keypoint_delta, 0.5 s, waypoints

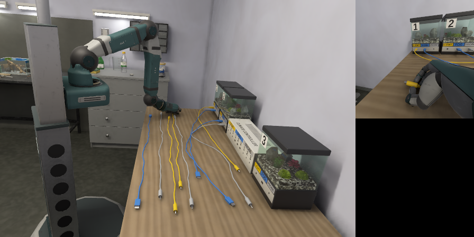R 8 491 1394, 10 69 71, 99 -9 -5, 7, tips 18 31 107, 18 62 108, 6 44 74. Base. Camera 491, 3 35 94, 100 -8 0

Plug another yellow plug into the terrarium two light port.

R500501500506499500495499501t500504500i501497499m500500500 B500500500
